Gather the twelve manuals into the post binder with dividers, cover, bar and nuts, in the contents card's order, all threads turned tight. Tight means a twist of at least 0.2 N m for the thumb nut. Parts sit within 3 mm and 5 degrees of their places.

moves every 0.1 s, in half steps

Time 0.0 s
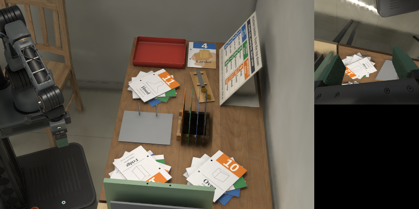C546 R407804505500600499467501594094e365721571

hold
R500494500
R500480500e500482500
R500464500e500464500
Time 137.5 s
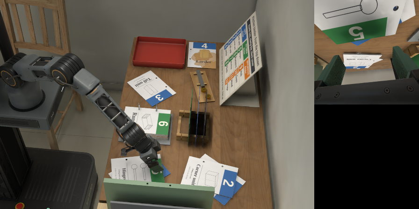C546 R499845507547588505488500599094e417752540

R511508502
R525518502
R543534504502498501500
R556544505
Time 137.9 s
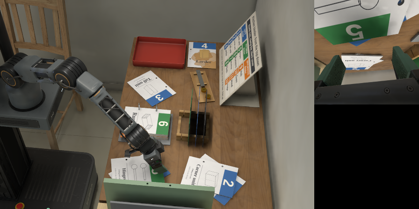C546 R504849508546588506487500599094e420759540

R546548506
R523542501
R495526497
R477512492499504497500
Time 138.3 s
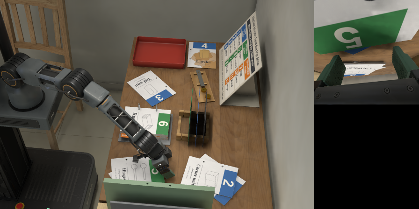C546 R510858508546589507487500599094e423770540

R460502484499512497500
R450500477500520500500
R447502475501524503500
R450502477500524500500
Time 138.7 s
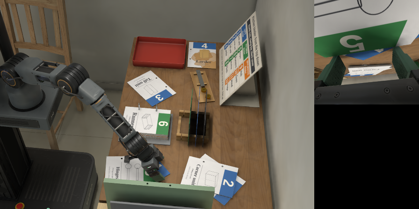C546 R500858504547588500499500600094e420762538

R460500484500518500500
R472498492499512502500
R488488497
R496476500497500501492
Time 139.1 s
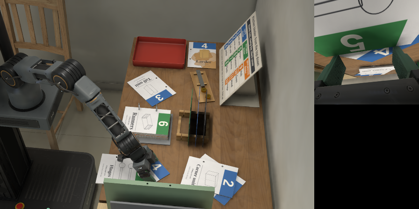C546 R494857502547588495509500600094e417757538

R484464499484490502500
R464460501466480504483
R448462500447466504500
R443468499439460506488
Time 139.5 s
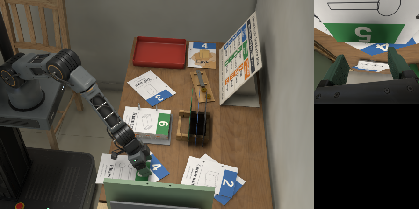C546 R488849501547587482495523597077e413746542

R453480498452468505500
R471492500472478503500
R477500499483484501500
R477498499484486499500
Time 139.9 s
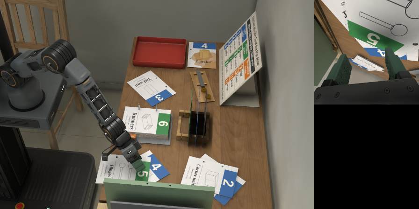C546 R480846502550581469477547585068e410739544

R478496500484486499500
R481496500483486501500
R478498500481484500489
R458498499471470498500
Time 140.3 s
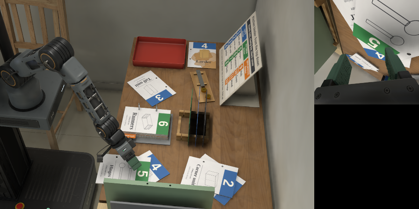C546 R476846502554577465468557575068e408737545

R434496503456454495476
R419494507450446489500
R411494509451442480478
R403494511457444467500
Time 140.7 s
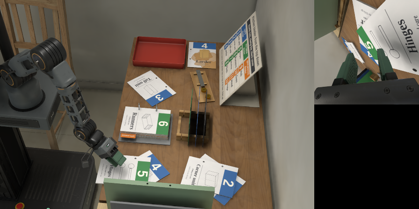C546 R460844503573559465452580536036e402735539

R395494515463448457500
R400498514474458448500
R411504512482468443500
R440516509489478447500
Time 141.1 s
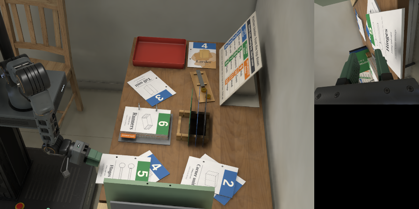C546 R439844506596523482478597505032e390748517

R468528505491484459500
R487532501496488473500
R494526501499494487500
R499514502499498494500
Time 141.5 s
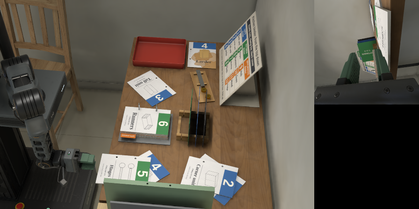C546 R434849507600501491499600500032e386764508

hold
hold
hold
hold
R502510501
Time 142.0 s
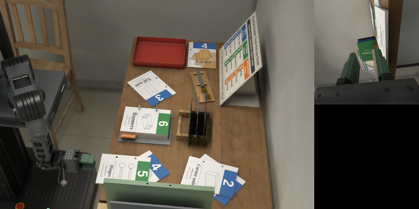C546 R434850507600500491500600500032e387765508

R503522502
R503538502
R504546500
R517538499
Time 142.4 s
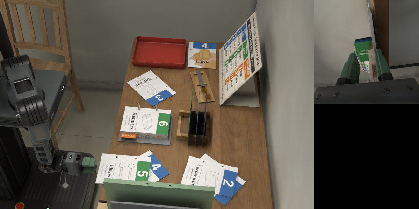C546 R435857507600500491500600500032e388772506

R532522499
R533510497
R524504496
R513500499
